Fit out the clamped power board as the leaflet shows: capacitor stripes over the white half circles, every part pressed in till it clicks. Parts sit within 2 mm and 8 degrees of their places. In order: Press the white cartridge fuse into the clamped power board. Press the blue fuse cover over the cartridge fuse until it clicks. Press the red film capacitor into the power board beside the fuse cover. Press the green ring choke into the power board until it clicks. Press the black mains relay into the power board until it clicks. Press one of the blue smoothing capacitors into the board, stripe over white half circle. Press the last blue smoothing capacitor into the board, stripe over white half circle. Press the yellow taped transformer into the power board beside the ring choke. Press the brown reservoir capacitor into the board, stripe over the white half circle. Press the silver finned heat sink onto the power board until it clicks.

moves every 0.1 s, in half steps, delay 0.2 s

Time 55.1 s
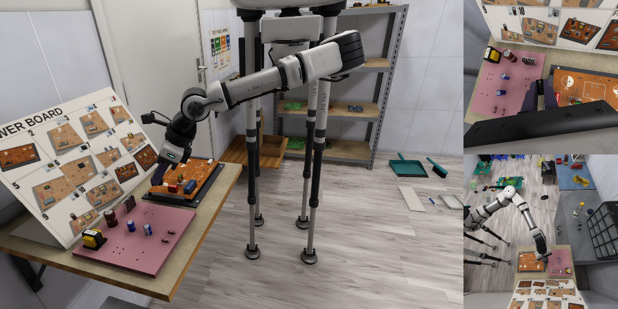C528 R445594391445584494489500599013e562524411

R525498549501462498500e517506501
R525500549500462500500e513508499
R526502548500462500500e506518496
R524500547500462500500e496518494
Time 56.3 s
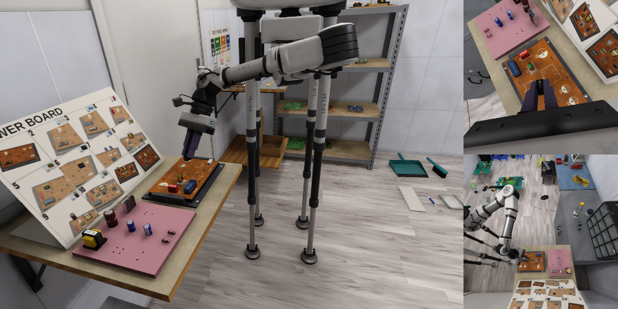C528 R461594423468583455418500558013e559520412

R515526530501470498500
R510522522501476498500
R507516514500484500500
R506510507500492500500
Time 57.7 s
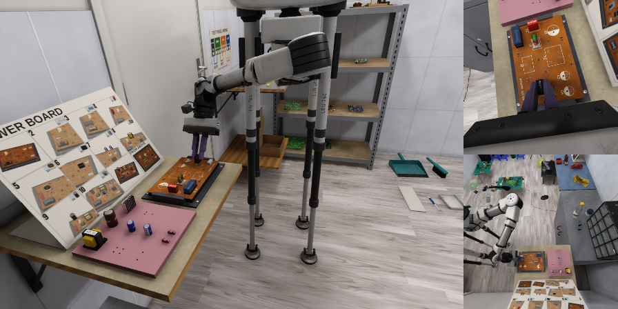C528 R466603432483583447405501531013e543524410

R500508500
R500510500
R500512500
R501514498
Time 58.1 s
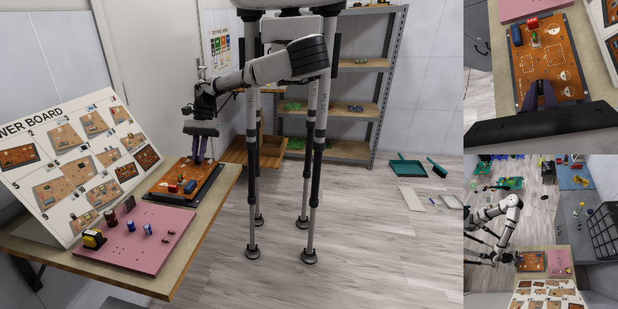C528 R466604432483583447405500531013e542525410

R501516498
R501518498
R501518498
R501518498
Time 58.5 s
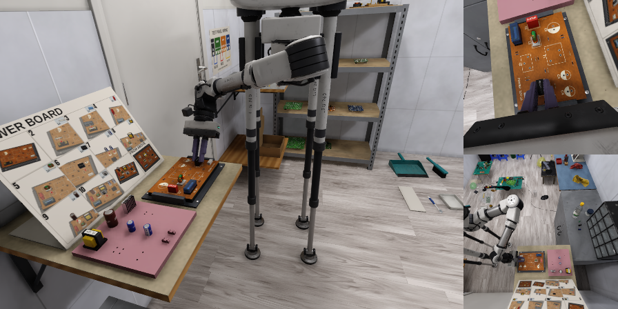C528 R466605432483583447405500531013e542526410

R501514498
R501510498
R501506498
R501502498
R501498498
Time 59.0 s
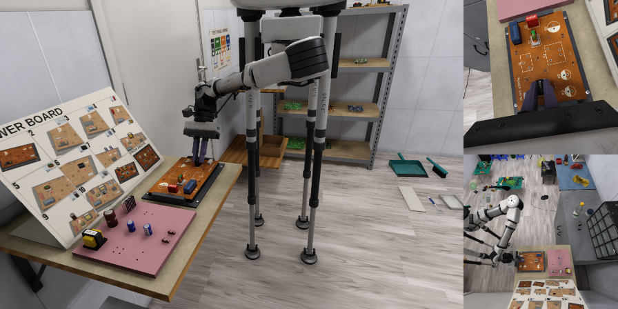C528 R466605432483583447405500531013e542526410

R501496498
hold
hold
R500500500500500500500
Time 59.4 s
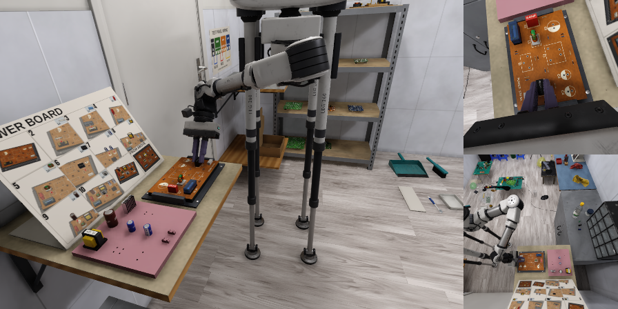C528 R466605432484584448405500531013e542526410

hold
hold
hold
R500500500500500500510
R500500500500500500508
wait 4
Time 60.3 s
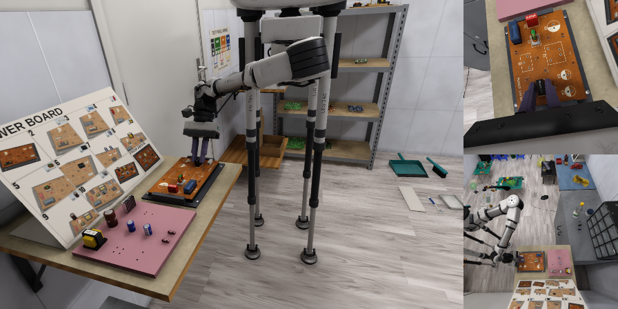C528 R466605432484584448405500531023e542526410

R500496500
R500488500
R500478496498504499500
R498468490497510501500
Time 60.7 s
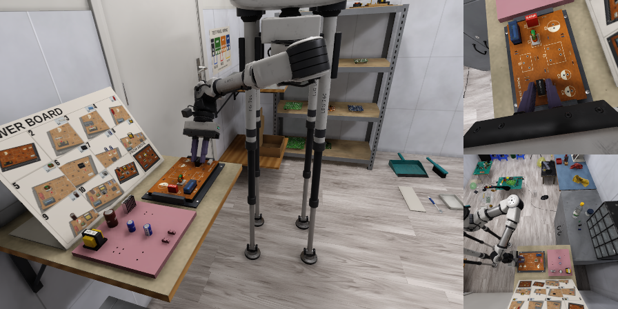C528 R466605432484584448405500531021e542526410

R493462480497520501500
R489460465495530502500
R484464450495536502500e576510500
R481476436494538504500e583530498
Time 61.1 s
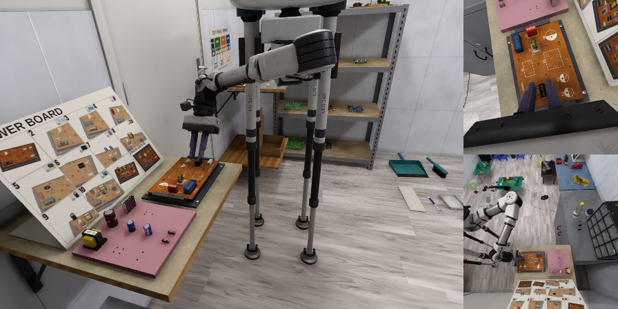C528 R465599430479583448408501538021e547522411

R477486425494538504511e575528501
R477494425494538504500e565518506
R477498425496538505500e560516508
R477500425496538505500e549516508
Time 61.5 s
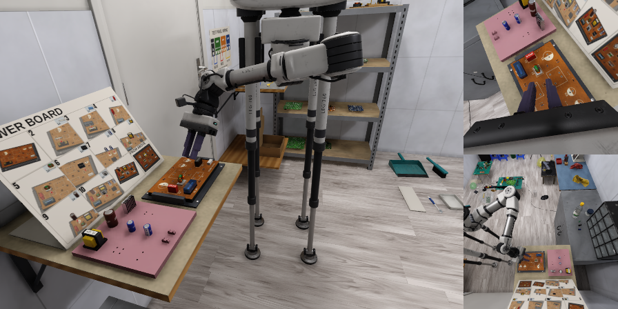C528 R461593417464580453421501562021e563525411

R476500427498538506500e536514507
R476500427498538506500e526512505
R476500427498538506500e516512503
R476500427497538507500e509516499
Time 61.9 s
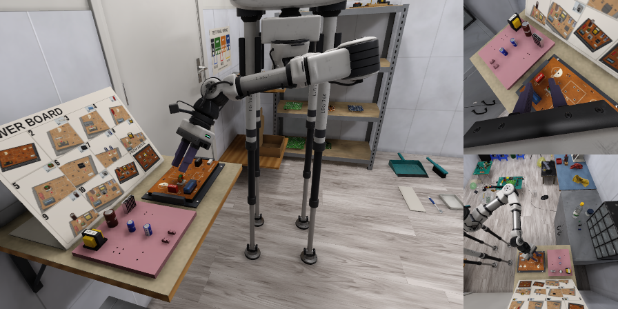C528 R456593401449578463442500581032e573528413

R476500427497538507500e498524495
R477498425497538507500e489542489
R477500425498540506500e485570485
R476504427498540506500
